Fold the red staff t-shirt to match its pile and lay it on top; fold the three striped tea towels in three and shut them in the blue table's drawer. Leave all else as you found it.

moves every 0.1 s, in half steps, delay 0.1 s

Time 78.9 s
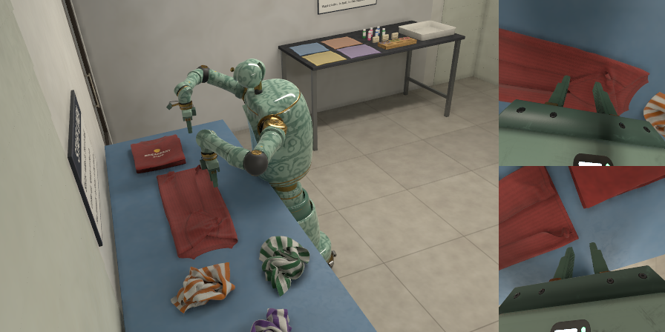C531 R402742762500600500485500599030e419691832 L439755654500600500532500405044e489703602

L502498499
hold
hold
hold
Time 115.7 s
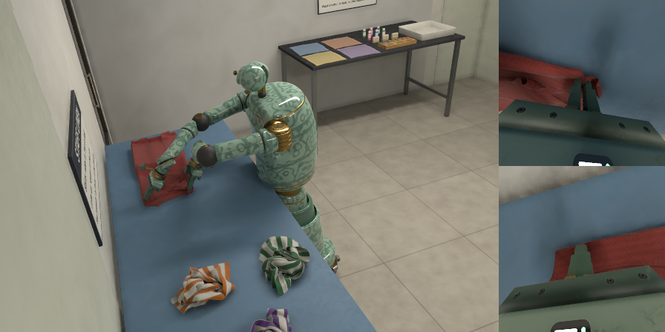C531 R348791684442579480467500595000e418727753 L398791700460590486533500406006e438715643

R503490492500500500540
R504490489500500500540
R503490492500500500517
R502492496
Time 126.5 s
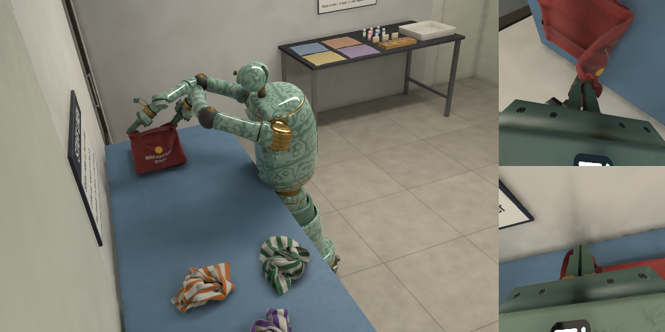C531 R329727742422556473468500595002e417696813 L381727759431571513529544415006e440690683

hold
hold
hold
hold
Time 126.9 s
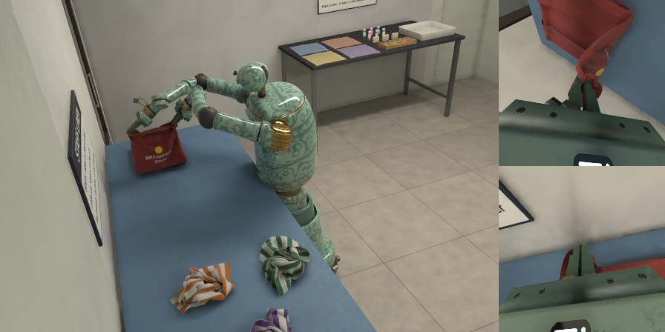C531 R329727742422556473468500595002e417696812 L381727759431571513529544415006e440690683

R502498499
L502498499
R502498496 B500499500
L502498496 B500498500
R502498496 L503500495 B500497500
R503498495 L505500493 B501497500
R505498490 L505498493 B501496500
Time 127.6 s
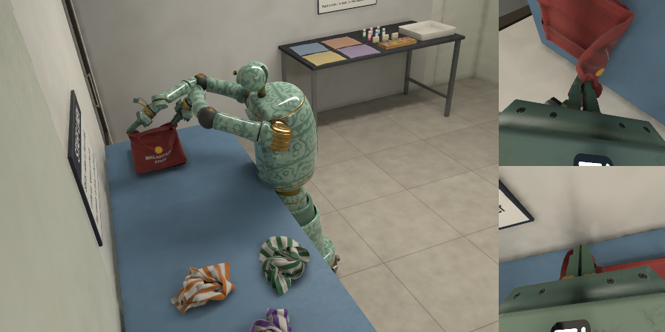C531 R329727742422556473468500595002e417696813 L381727759431571513529544415006e440690682

R504500489 L505498490 B501495500
R505500490 L506498489 B500494500
R506498489 L505498488 B500494500
R508498485 L507498486 B501493500
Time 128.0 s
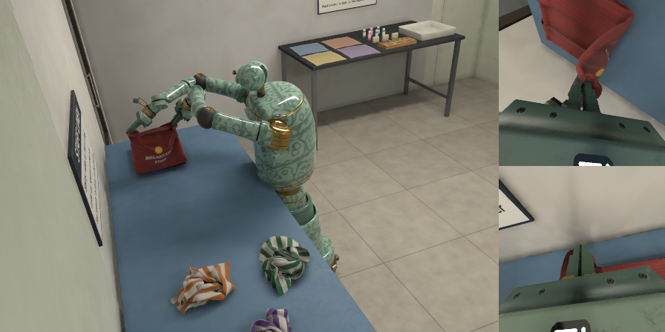C531 R328728742422556473468500595002e416696813 L381727758431571513529544415006e439689682

R507498483 L507498483 B501492500
R504500483 L505500482 B501491500
R505498482 L507500483 B501491500
R508496479 L508498482 B501490499
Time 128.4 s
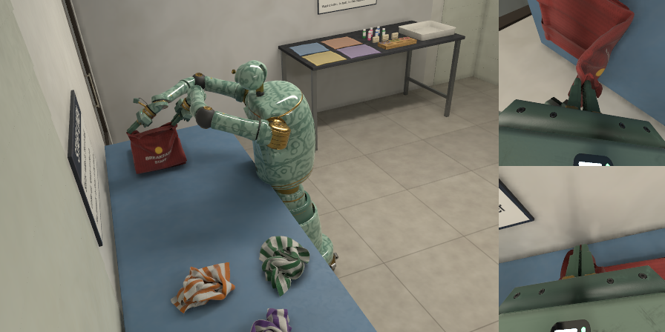C531 R329728742422556473468500595002e414695815 L381728758430571513529544415006e437688681

R510498478 L508498479 B501490499
R508500479 L510498478 B501489500
R507498478 L509498476 B501488500
R509498474 L510498475 B502487500
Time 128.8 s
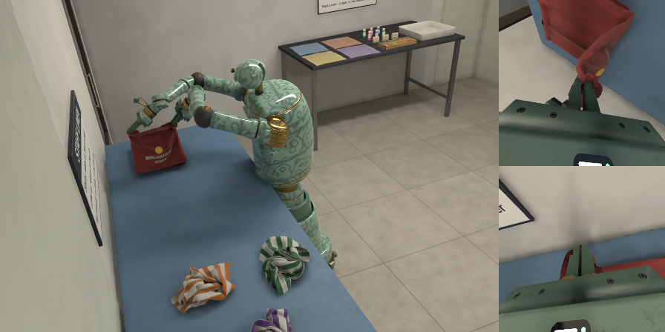C531 R329728742422556473468500595002e412694816 L381727758430571513529544415006e435687681

R510498475 L510500475 B502487500
R509500474 L509500474 B502487500
R510498472 L510500472 B501486500
R512498471 L512498471500498500500 B501485500
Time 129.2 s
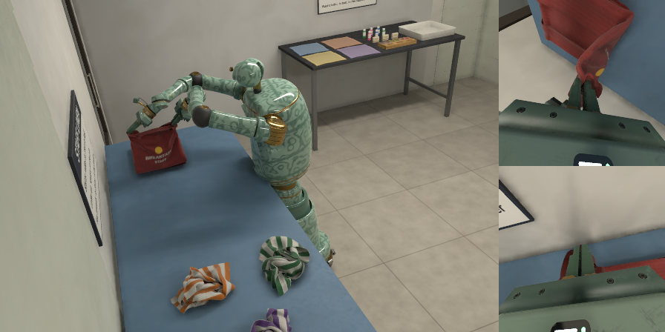C531 R329728741422556473468500595002e409694818 L381728758430571513529544415006e434686681

R512498471 L512498471 B501485500
R511498470 L510498472 B502485500
R512498468 L509500468 B502484499
R512498468 L512500468 B502484499
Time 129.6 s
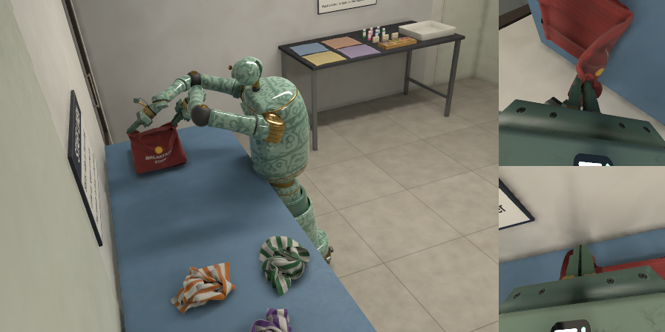C531 R329727742422556473468500595002e407693819 L381727758430571512529544415006e433686681

R512498468498498501500 L513498470 B502484500
R512498465 L512498468 B502483500
R512500465 L512498465 B502483500
R512500468 L512498468e505508463 B502483500
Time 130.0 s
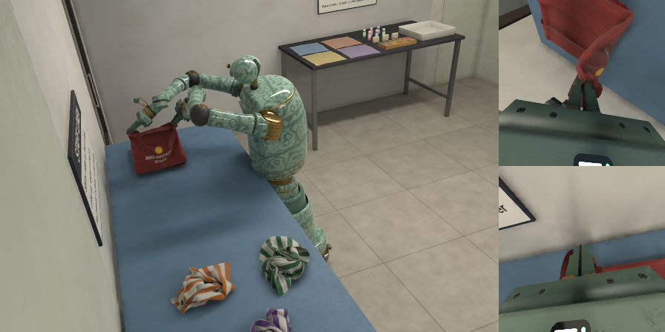C531 R329727741422556473467500594002e404693821 L381728758430571512529544415006e431685680

R514498467 L512498465e507506462 B502482500
R514498464 L512500465 B502482500
R512498465 L514498467 B502482500
R512496465 L512498465 B502482499
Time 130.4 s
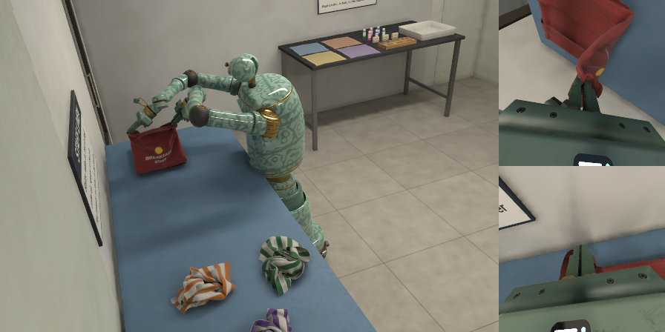C531 R329728741422556472467500594002e401692822 L381727758430571513529544415006e431686680

R514498464 L512498465 B502482499
R512498465 L512500465 B502482500
R512498465 L512500465 B502482500
R514498464 L512498465 B502482500
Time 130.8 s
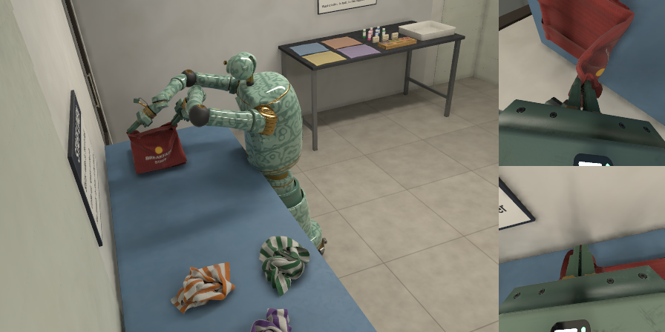C531 R329727742422556473467500595002e399692823 L381727758430571513529544415006e431685680

R512498465 L514498467 B502483500
R512498465 L514498467 B502483500
R512498465 L512498465 B501482499
R514498467 L512498465 B501482499
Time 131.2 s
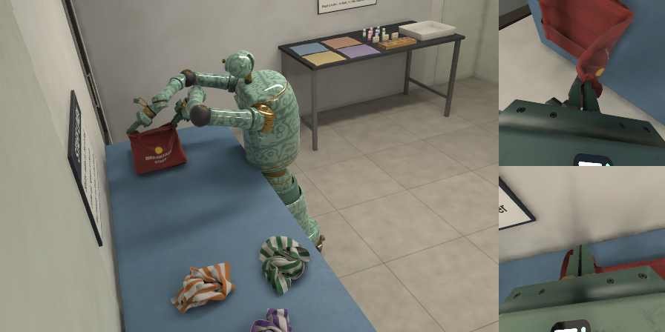C531 R329727741422556473467500595002e398692823 L381727758430571513529544415006e432686680

R513498470 L512498468 B502483500
R514498467 L512500468 B502483500
R512500465 L511500467 B502483500
R512498468 L513498470 B502484500
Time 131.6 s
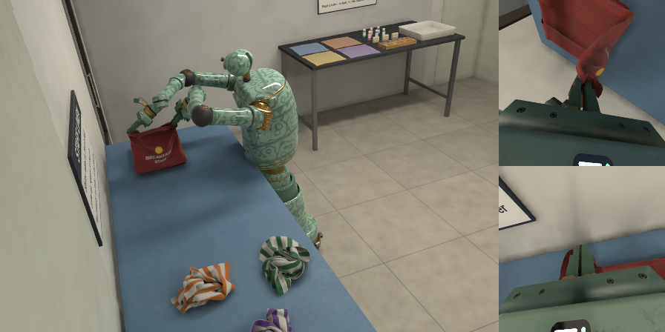C531 R329727741422556473467500595002e397692824 L381727758430571513529544415006e433686681

R512498471 L513498473 B502485500
R512500468 L511500470 B502485500
R511500470 L511500470 B502485500
R510498472 L510498472502498499500 B501485500
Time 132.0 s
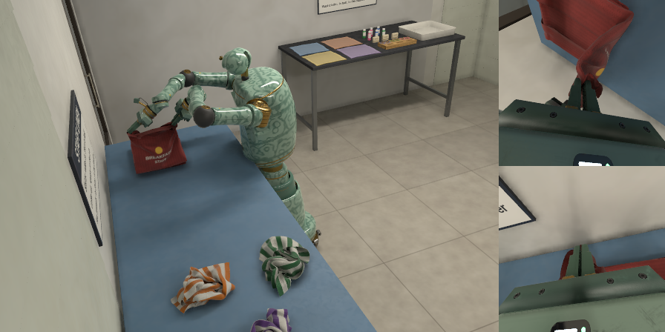C531 R329728741422556473468500595002e396692823 L381728758430571513529544415006e436688681

R512498474 L512498474 B501485499
R512496474 L512498474500500500500 B501486499
R509498476 L510498475 B502487500
R509500474 L509500476 B502488500
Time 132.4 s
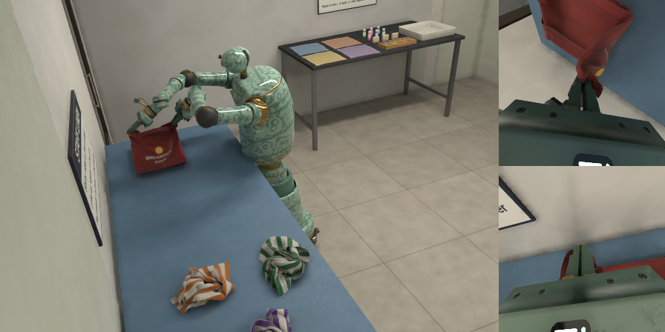C531 R329727742422556473468500595002e397693824 L381727758430571513529544415006e438688682

R509498476 L509498476 B502488500
R508498479 L508498479 B501489500
R510496481 L508498479 B501489500
R508498479 L507500481 B501490500
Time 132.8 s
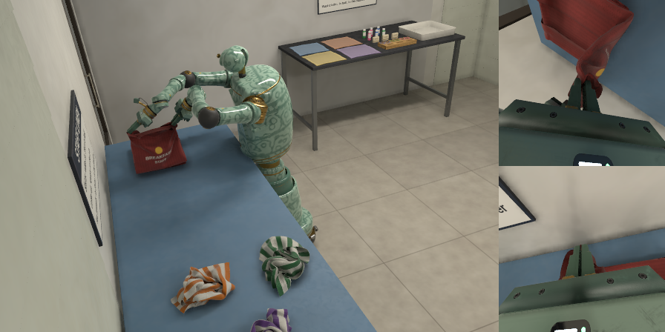C531 R329728741422556473468500595002e397694823 L381727758431571513529544415006e440689682

R507498481 L505500482 B501490500
R507498483 L507498483 B501491500
R507498486 L508498485 B501492500
R507498486 L508498488 B501493500
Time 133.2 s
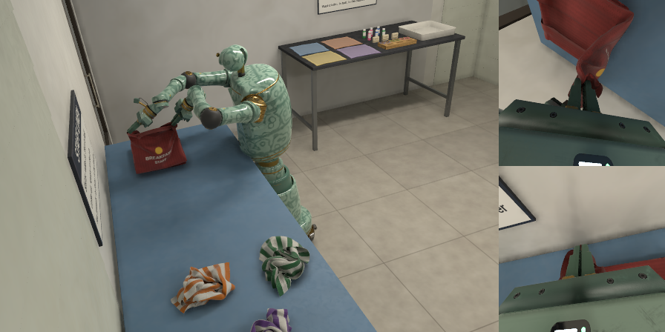C531 R329727741422556473468500595002e398695823 L381727758431571513529544415006e443691683

R505498488 L505500488 B500494500
R506498489 L505498490 B500494500
R505498490 L505498490 B501495499
R503498492 L503498492 B501495500
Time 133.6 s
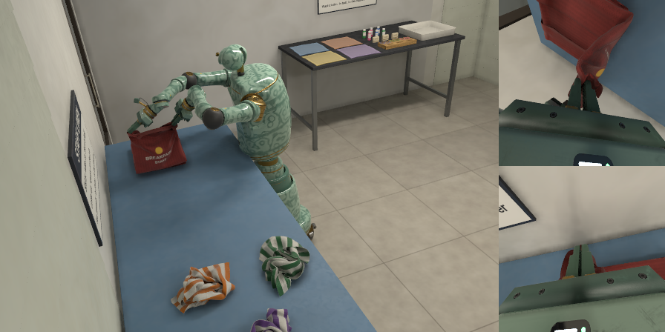C531 R329727741422556473468500595002e399695823 L381727758430571513529544415006e445691684

R502500493 L502500493 B500496500
L505498496
R504498499 L504498499 B500499500
B501499500
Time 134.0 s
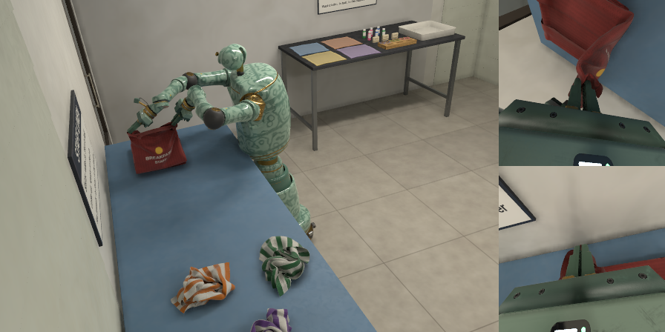C531 R329728741422556473468500595002e400696823 L381727758431571513529544415006e445692684

L502500499
R500498500
hold
hold
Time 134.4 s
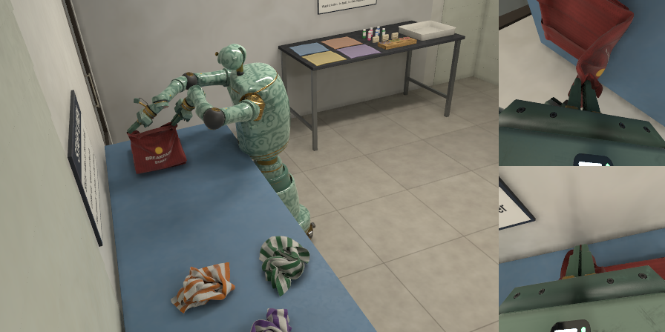C531 R329728741422556473468500595002e399696823 L381728758431571513529544415006e445692684

hold
hold
R493510525500500497500 L494510524495502497500
R484524549503500495500 L487524549489502491500
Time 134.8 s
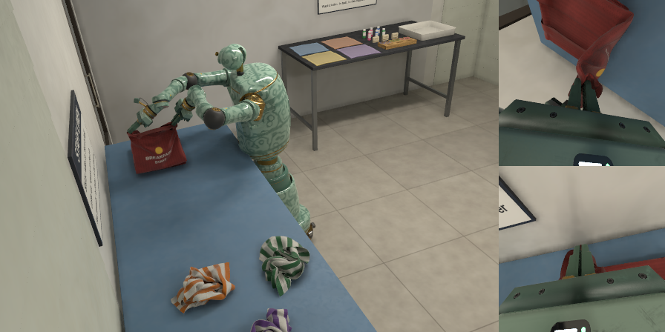C531 R329728741422556473468500595002e400696823 L381728758431571513529544415006e445692684

R476530564503500492500 L480530562485502489500
R477530562503500492500 L482528561486502491500
R481528557502500493500 L485528559488502489500
R481530557502500493500 L486528557488504489500
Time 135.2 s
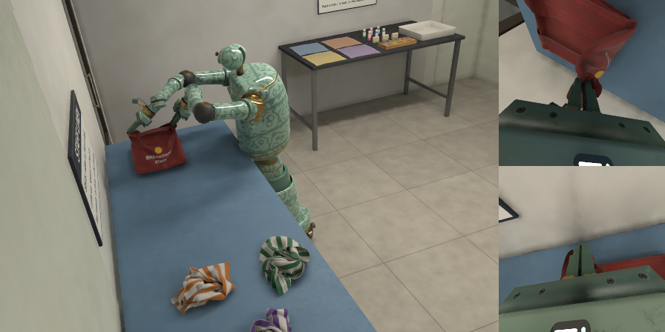C531 R325733752424560474468500595002e393696833 L377733769436576507531534411006e432688696

R481532554503500492500 L485532553488504489500
R483534550503500492500 L487534549491502489500
R486536544503500492500 L489534545492502491500
R486536544502500490500 L489534545492502491500
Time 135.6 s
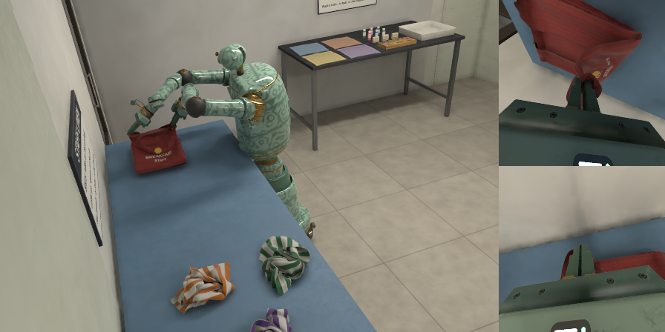C531 R321740764428565475467500595002e389697843 L374740780442582501532524408006e422687710

R486534544504500489500 L488534547492502491500
R484534546503500492500 L488536547491500489500
R484536546503500492500 L489534545491502489500
R486536544503500492500 L489534545492502491500
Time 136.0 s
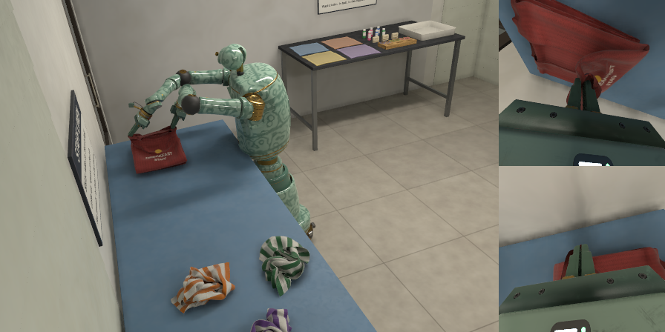C531 R318748773433570477467500595002e387700850 L371748790449586496532515407006e416689723

R486534544505500490500 L489536545494502490500
R486538544504500489500 L489536545494500490500
R486538544504500489500 L488536547495500488500
R486536547504502489500 L488538547495502488500
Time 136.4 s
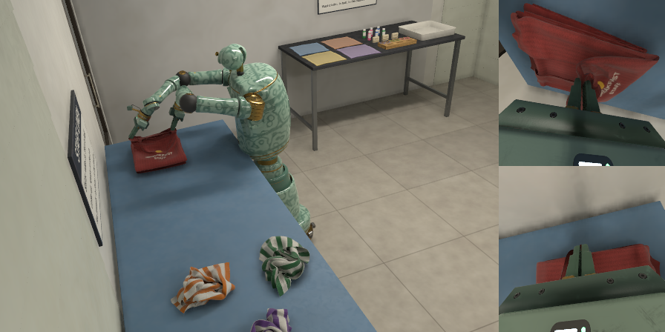C531 R315756782438575478467500594002e385704855 L368756799456589492533508406006e411692736

R487538546504502489500 L489538545495502488500
R487536543503500492500 L489534542495500488500
R493522525 L494520527
R498506510502500499500
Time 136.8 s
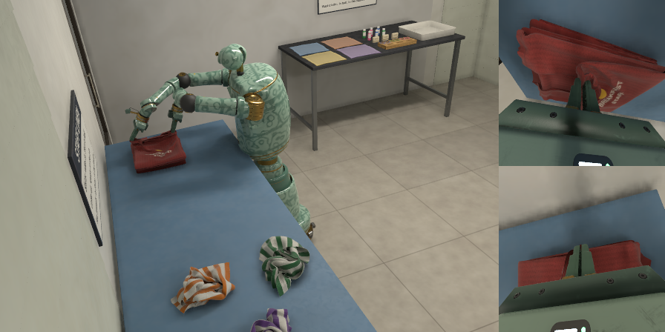C531 R312764792444580481468500595002e385708860 L365764809464592488533501405006e409698749

L502498499
hold
hold
hold
